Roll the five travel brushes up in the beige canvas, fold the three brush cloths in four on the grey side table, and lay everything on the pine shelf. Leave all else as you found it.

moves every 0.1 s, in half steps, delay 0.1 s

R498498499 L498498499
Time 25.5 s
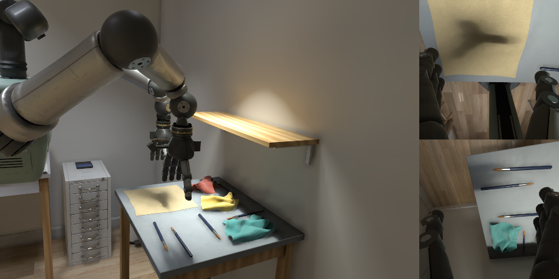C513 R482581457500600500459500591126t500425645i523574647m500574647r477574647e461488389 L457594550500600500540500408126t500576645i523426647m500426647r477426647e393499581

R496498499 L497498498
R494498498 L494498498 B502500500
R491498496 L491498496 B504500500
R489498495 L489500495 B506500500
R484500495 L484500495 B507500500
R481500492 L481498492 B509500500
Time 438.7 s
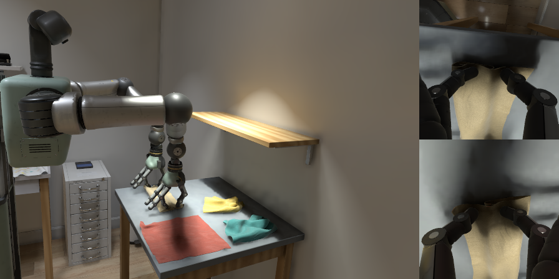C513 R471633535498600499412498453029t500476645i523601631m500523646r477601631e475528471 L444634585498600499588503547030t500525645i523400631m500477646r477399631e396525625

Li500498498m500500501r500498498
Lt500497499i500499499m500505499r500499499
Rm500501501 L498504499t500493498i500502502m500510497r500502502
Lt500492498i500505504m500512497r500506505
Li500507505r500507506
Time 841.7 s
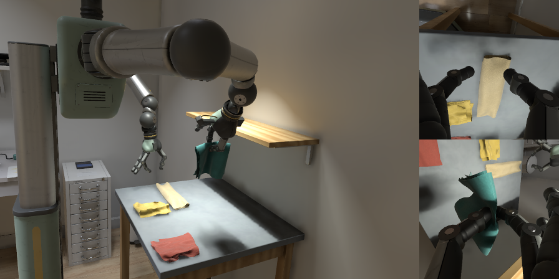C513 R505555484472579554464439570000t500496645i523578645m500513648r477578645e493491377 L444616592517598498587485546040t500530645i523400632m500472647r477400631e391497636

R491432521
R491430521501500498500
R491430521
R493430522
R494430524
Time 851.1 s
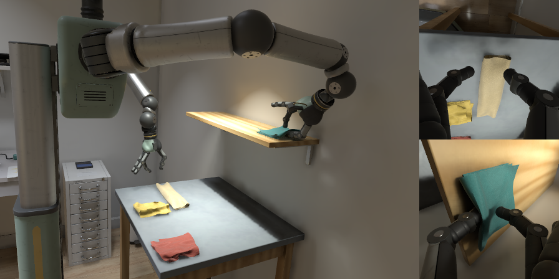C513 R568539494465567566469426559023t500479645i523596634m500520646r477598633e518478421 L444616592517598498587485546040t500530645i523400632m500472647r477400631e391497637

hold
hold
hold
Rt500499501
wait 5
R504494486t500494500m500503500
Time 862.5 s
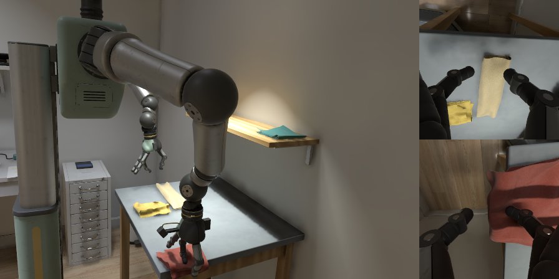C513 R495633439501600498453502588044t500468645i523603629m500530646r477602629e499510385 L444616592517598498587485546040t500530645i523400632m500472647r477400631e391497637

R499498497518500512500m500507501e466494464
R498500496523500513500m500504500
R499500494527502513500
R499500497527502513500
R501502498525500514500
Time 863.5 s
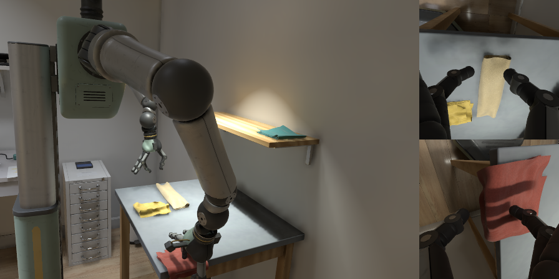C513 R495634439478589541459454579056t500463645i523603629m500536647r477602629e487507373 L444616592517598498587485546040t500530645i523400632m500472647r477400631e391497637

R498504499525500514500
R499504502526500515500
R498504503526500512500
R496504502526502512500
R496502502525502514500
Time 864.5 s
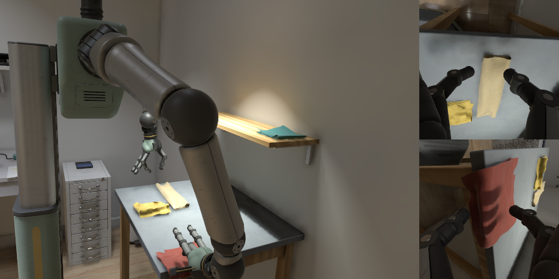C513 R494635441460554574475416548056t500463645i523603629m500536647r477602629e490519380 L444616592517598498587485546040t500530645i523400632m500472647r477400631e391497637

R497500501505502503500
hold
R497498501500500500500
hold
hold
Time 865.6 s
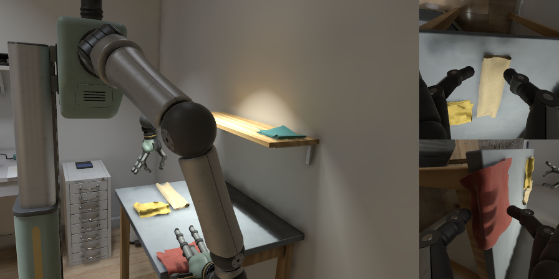C513 R494636441458545579480410540050t500465645i523603629m500533647r477602629e490526383 L444616592517598498587485546040t500530645i523400632m500472647r477400631e391497636

R497502498513502506500t500505500m500494500
R498500499509502504500t500505500m500494500
Rt500505500m500494500
Rt500505500m500494500
Rt500505500m500494500
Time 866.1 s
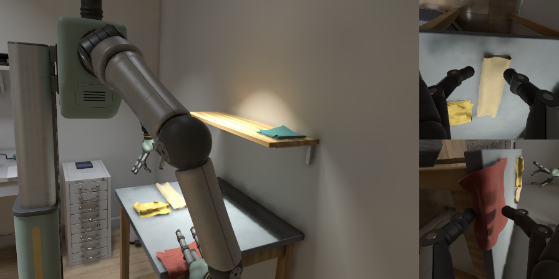C513 R494636441457534584484406530035t500472645i523603629m500524647r477602629e488532385 L444616592517598498587485546040t500530645i523400632m500472647r477400631e391497637

Rt500505500m500494500
Rt500505500m500494500
Rt500505500m500494500
Rt500505500m500494500
Rt500505500m500494500
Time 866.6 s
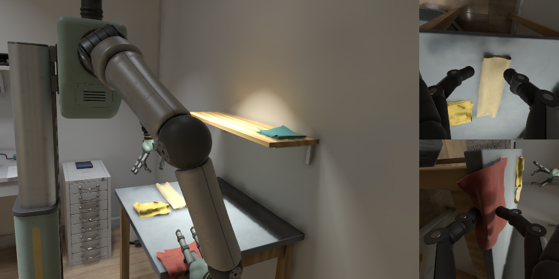C513 R494636441457534583484406530020t500479645i523603629m500516647r477602629e488532385 L444616592517598498587485546040t500530645i523400632m500472647r477400631e391497636

Rt500505500m500494500
Rt500505500m500494500
Rt500505500m500494500
Rt500506500m500493499
Rt500506500m500493499
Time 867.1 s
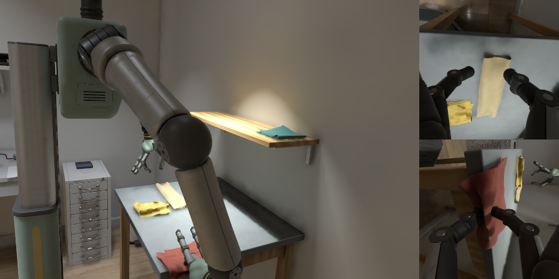C513 R494636441457534583484406530006t500485645i523603629m500509648r477602629e488532385 L444616592517598498587485546040t500530645i523400632m500472647r477400631e391497636

Rt500506500m500493499
Rt500507500
Rt500503499m500494498
Rt500514494i500498502m500479489r500497503
Rt500523488i500495504m500465478r500495505
Rt500529483i500494505m500457469r500494505
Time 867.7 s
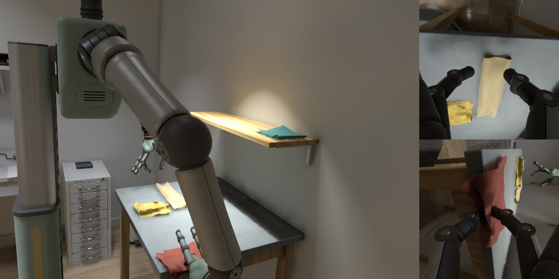C513 R494636441457534583484406530001t500488646i523602630m500507649r477602630e488532385 L444616592517598498587485546040t500530645i523400632m500472647r477400631e391497636

Ri500494505r500494505
Ri500494505r500494505
Ri500494505r500493505
Ri500493505
R497498501r500495504
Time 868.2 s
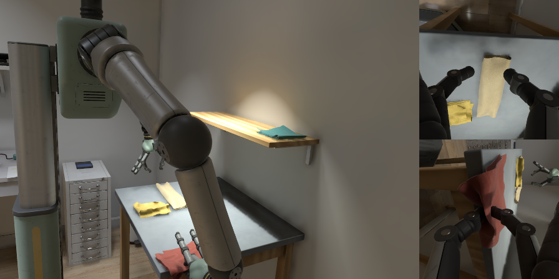C513 R494636441457534584484406530000t500489646i523593637m500507648r477592638e488532385 L444616592517598498587485546040t500530645i523400632m500472647r477400631e391497637

R498490503497500498500r500494503
R496478507492498497500i500497502r500495503
R495466511489498495500i500497502
R495458516486500493500i500497502r500495502e509436475
R493456517484500492500r500496502
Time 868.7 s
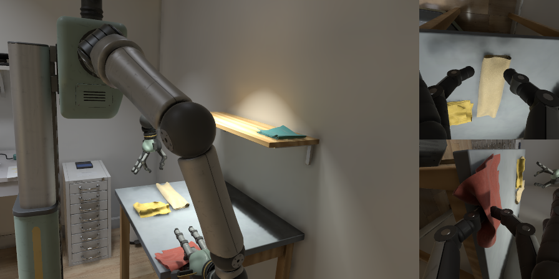C513 R493631442457541581481409536000t500489646i523587641m500507648r477585642e490525382 L444616592517598498587485546040t500530645i523400632m500472647r477400631e391497637

R492456519486500493500r500496502
R491458521486498493500r500496502
R492460523486498493500
R492460526486500493500
R494460527486500493500r500498501
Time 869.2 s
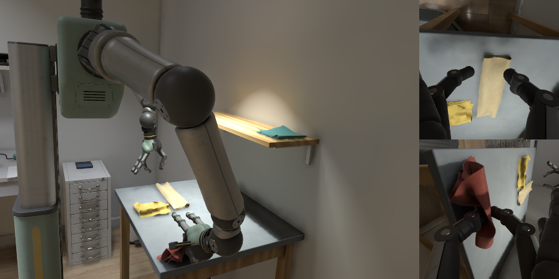C513 R492621447461553575475415547000t500489646i523586642m500507648r477579645e488510375 L444616592517598498587485546040t500530645i523400632m500472647r477400631e391497637

R494462527486498493500
R495464530486498493500r500499500
R495466530486500493500
R496464531487500494500
R496466531488500492500
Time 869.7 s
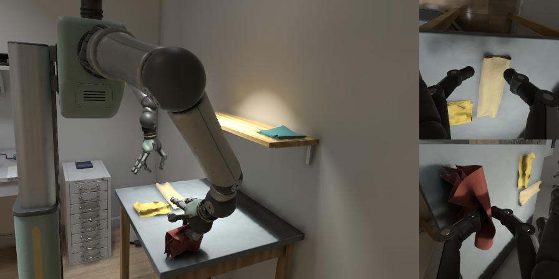C513 R490611456465567565469426560000t500489646i523586642m500507648r477577645e484503370 L444616592517598498587485546040t500530645i523400632m500472647r477400631e391497636

R498468532488500492500
R500466533489500495500
R500468533489500495500
R501472534490500493500
R500478529492500495500
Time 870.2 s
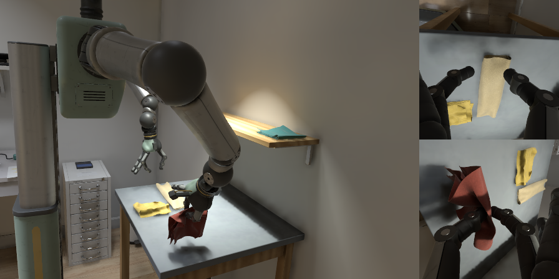C513 R490603465469576558465435567000t500489646i523586642m500507648r477577645e484501370 L444616592517598498587485546040t500530645i523400632m500472647r477400631e391497636

R500482522495500497500
R499486516497500498500
R500492507
hold
hold
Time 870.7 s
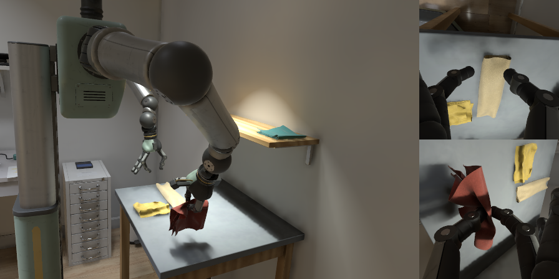C513 R491599469471579555463438570000t500489646i523586642m500507648r477577645e486501372 L444616592517598498587485546040t500530645i523400632m500472647r477400631e391497637

hold
hold
hold
hold
hold
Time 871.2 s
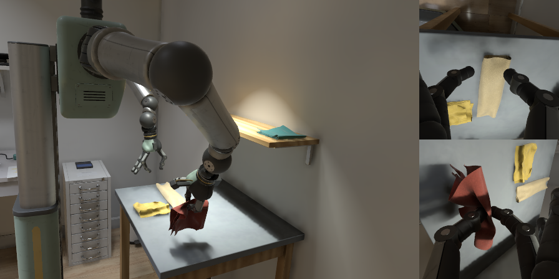C513 R491599469471579555463438570000t500489646i523586642m500507648r477577645e486501372 L444616592517598498587485546040t500530645i523400632m500472647r477400631e391497636

hold
hold
hold
hold
hold
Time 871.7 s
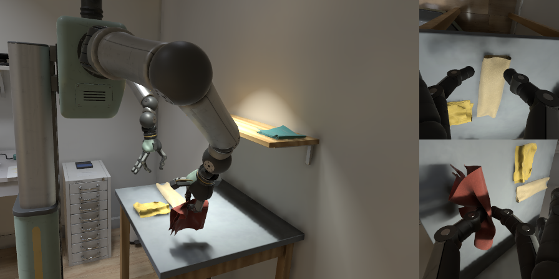C513 R491599469471579555463438570000t500489646i523586642m500507648r477577645e486501372 L444616592517598498587485546040t500530645i523400632m500472647r477400631e391497636

R503484509
R508470520
R515456529
R517446535
R518440538
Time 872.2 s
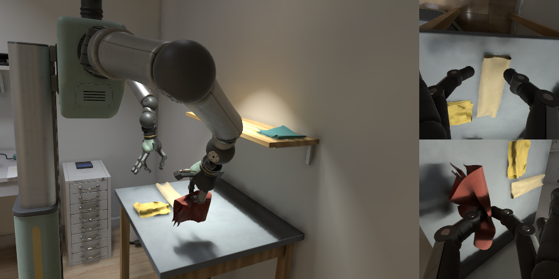C513 R494592474471579555463438570000t500489646i523586642m500507648r477577645e488500372 L444616592517598498587485546040t500530645i523400632m500472647r477400631e391497637

R516442537e530484520
R515440539e529482521
R514440538
R511442538
R509442537
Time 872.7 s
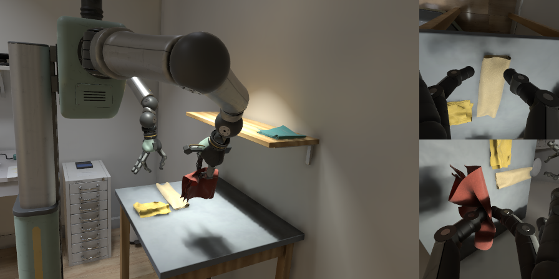C513 R498576484471579554463438570000t500489646i523586642m500507648r477577645e493496377 L444616592517598498587485546040t500530645i523400632m500472647r477400631e391497637

R506440538
R503442535
R500442536
R498440537
R494440534
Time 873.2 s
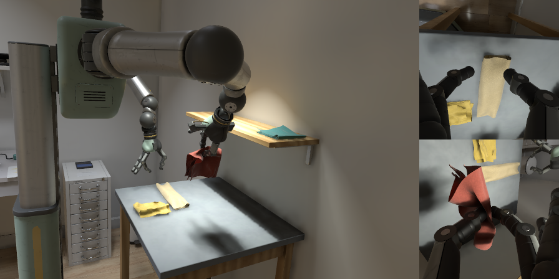C513 R499562493471579554463439570000t500489646i523586642m500507648r477577645e499493382 L444616592517598498587485546040t500530645i523400632m500472647r477400631e391497637

R492440533
R490436534e519468529
R490432534e520468528
R488432533e518472531
R487430534
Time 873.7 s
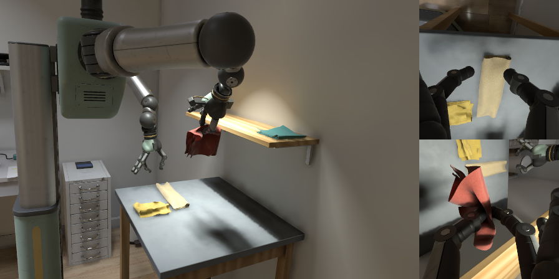C513 R497544503471579554463439570000t500489646i523586642m500507648r477577645e504486389 L444616592517598498587485547040t500530645i523400632m500472647r477400631e391497636

R486430536
R487434534
R484438535
R485440538
R486446539
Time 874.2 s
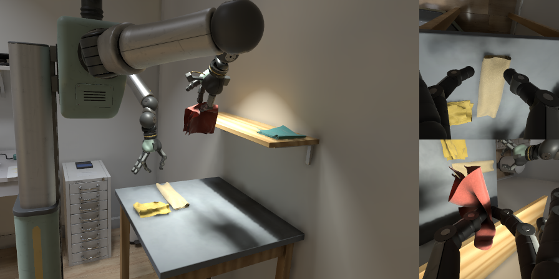C513 R494528512471579554463439570000t500489646i523586642m500507648r477577645e509478398 L444616592517598498587485547040t500530645i523400632m500472647r477400631e391497636

R486454539e514468538
R485462541
R489468546
R497472553
R503474562
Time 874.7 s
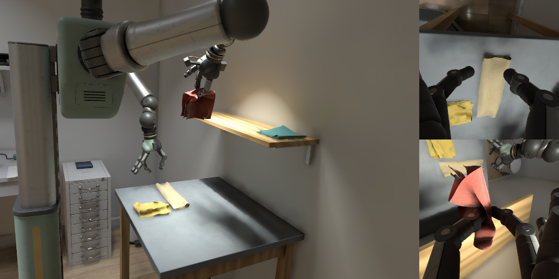C513 R491515525471579554463439570000t500489646i523586642m500507648r477577645e513470410 L444616592517598498587485546040t500530645i523400632m500472647r477400631e391497637

R510478569
R517480573
R523482570
R528484566e504480567
R533490555e501484553
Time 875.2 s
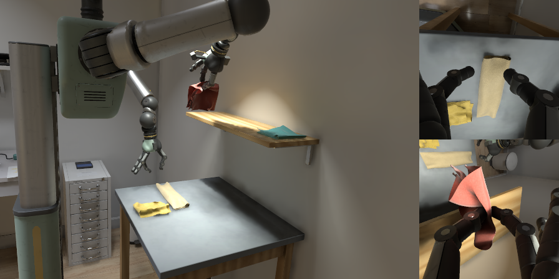C513 R496510545471579553463439570000t500489646i523586642m500507648r477577645e517465429 L444616592517598498587485547040t500530645i523400632m500472647r477400631e391497637

R540494545e500490548
R543498533
R548500529
R552504527
R555506526
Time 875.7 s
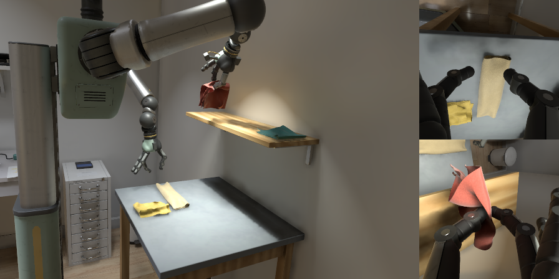C513 R506509556471579554463439570000t500489646i523586642m500507648r477577645e517462442 L444616592517598498587485547040t500530645i523400632m500472647r477400631e391497637

R558510528
R560512530
R556512525
R549512520
R539510514
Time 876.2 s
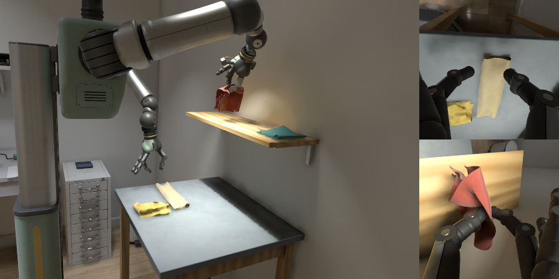C513 R524512565471579554463439570000t500489646i523586642m500507648r477577645e516462453 L444616592517598498587485547040t500530645i523400632m500472647r477400631e391497637

R528508509
R515504503
hold
hold
hold
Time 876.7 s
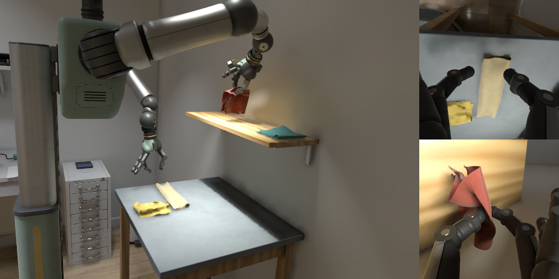C513 R529514567471579554463439570000t500489646i523586642m500507648r477577645e515463459 L444616592517598498587485546040t500530645i523400632m500472647r477400631e391497637

hold
hold
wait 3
R496498495
hold
R497498493
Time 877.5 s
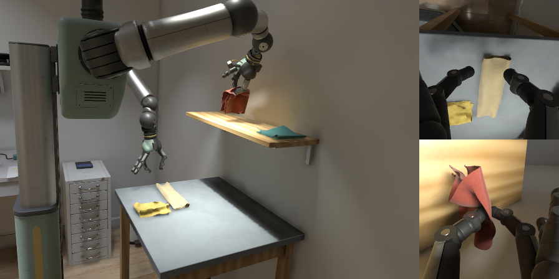C513 R529514567471579554463439570000t500489646i523586642m500507648r477577645e515463459 L444616592517598498587485547040t500530645i523400632m500472647r477400631e391497637

hold
hold
hold
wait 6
R499504494
R501512491
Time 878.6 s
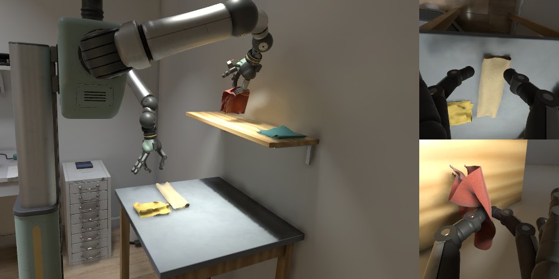C513 R529514567471579554463439570000t500489646i523586642m500507648r477577645e515463458 L444616592517598498587485547040t500530645i523400632m500472647r477400631e391497637

R506520487e504508493
R509524482502502501500e507510486
R509522479
R507522478502500501500
R507518478503500499500
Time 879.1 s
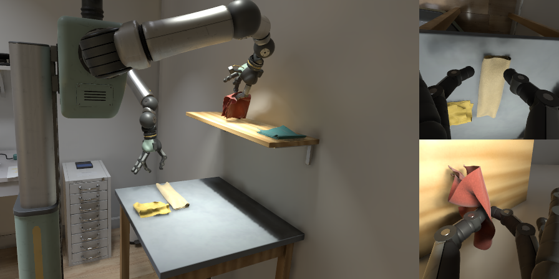C513 R531519565471579555464438570000t500489646i523586642m500507648r477577645e517465455 L444616592517598498587485547040t500530645i523400632m500472647r477400631e391497637

R507516478503500499500
R508514477502500501500
R510514473502500501500
R511510472503500502500
R513508470
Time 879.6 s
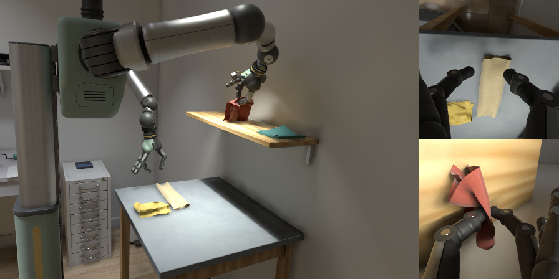C513 R534524559471577556464436568000t500489646i523586642m500507648r477577645e519469449 L444616592517598498587485547040t500530645i523400632m500472647r477400631e391497637

R513508470503500502500
R511510472
R511510472503500502500
R509510472504500501500
R510510471504500501500
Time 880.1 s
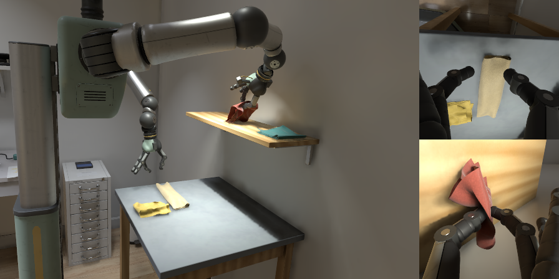C513 R538527552469575559466434567000t500489646i523586642m500507648r477577645e520472442 L444616592517598498587485547040t500530645i523400632m500472647r477400631e391497637

R511510472503500502500
R511510472503500502500
R511510472503500502500
R511508472503500502500
R511508472
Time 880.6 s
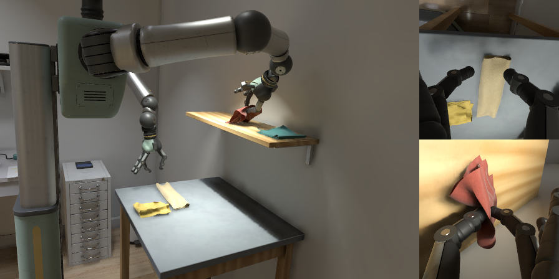C513 R541530545468572561467431564000t500489646i523586642m500507648r477577645e520475436 L444616592517598498587485547040t500530645i523400632m500472647r477400631e391497637

R511506472502500501500
R511506472502500501500
R511506472502500501500
R511506472503500502500
R511508472
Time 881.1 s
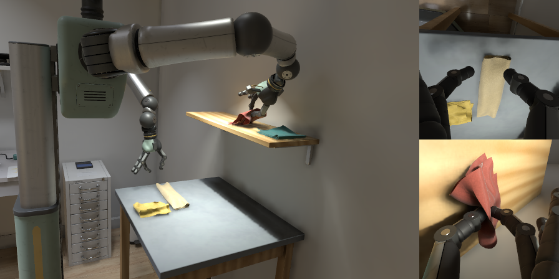C513 R545532538467571563468429563000t500489646i523586642m500507648r477577645e520477431 L444616592517598498587485547040t500530645i523400632m500472647r477400631e391497637

R511510472503500499500
R511510472503500499500
R509512475502500501500
R510512473502500501500
R509512475502500501500e499500490
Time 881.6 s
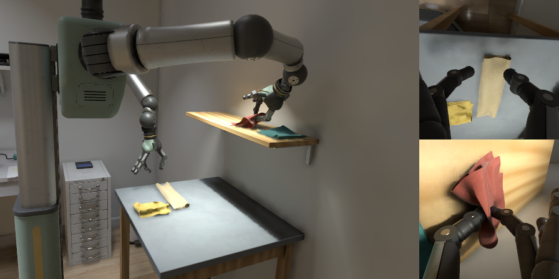C513 R548535531466569564468427561000t500489646i523586642m500507648r477577645e520479426 L444616592517598498587485546040t500530645i523400632m500472647r477400631e391497637

R507512478502500501500
R505512482502500501500
R505510484
R503506488
R500502493
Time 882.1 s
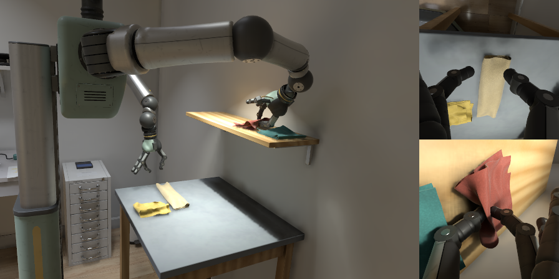C513 R551539526465567566469426560000t500489646i523586642m500507648r477577645e519480423 L444616592517598498587485546040t500530645i523400632m500472647r477400631e391497637

hold
hold
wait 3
R497498501
hold
hold
